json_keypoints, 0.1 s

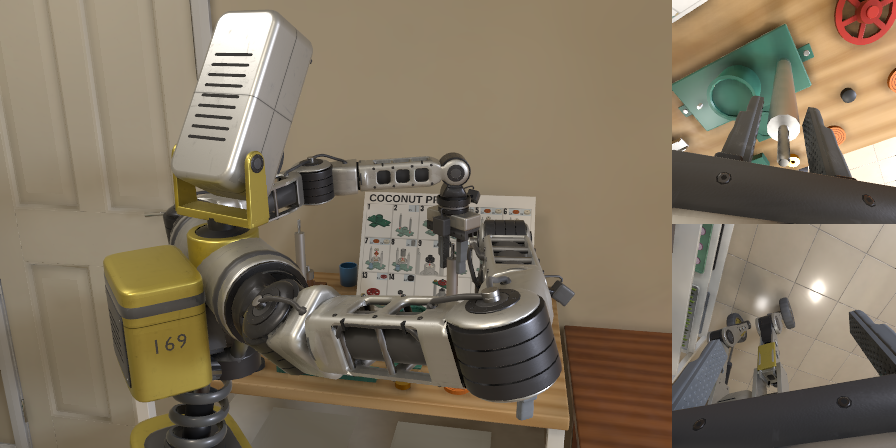R 330 -270 214, 0 0 -100, -7 -100 0, 110. L 593 207 186, 1 0 -100, 19 -98 0, 36. Base. Camera -223 -931 720, 41 86 -30, 90 -44 -3
{"right": {"points": [329.5, -270.3, 334.4, 334.5, -205.3, 214.5, 324.8, -334.9, 214.3]}, "left": {"points": [592.0, 206.6, 305.8, 597.9, 178.9, 185.9, 587.3, 234.4, 185.8]}, "base": [0.0, 0.0, 0.000]}

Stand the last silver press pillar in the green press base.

{"left": {"points": [591.3, 206.5, 310.8, 596.9, 178.9, 190.8, 586.4, 234.4, 190.8]}}
